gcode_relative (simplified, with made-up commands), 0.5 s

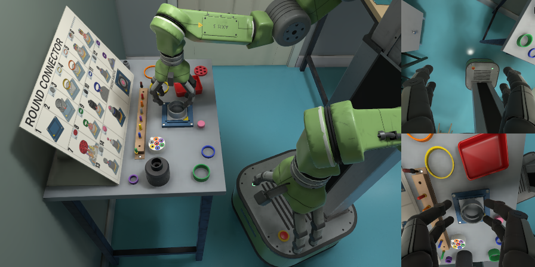R 468 -250 62, 0 0 -100, -90 44 0, 59, tips 18 -38 146, 18 37 147, -18 38 147, -18 -37 146. L 403 201 176, 0 0 -100, 0 -100 0, 126, tips 18 74 147, 18 -74 147, -18 -74 147, -18 74 147. Base. Camera 667 343 749, -26 -52 -81, -92 40 4

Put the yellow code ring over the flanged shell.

T1 G91 G1 X11.2 Y-97.3 Z-17.3 A-0.1 B-0.2 C-49.9 S60.4
T1 M100 (index) 0.0 -1.3 0.1
T1 M100 (middle) 0.0 -0.9 0.0
T1 M100 (ring) 0.0 1.0 0.0
T2 G91 G1 X0.2 Y-0.2 Z0.0
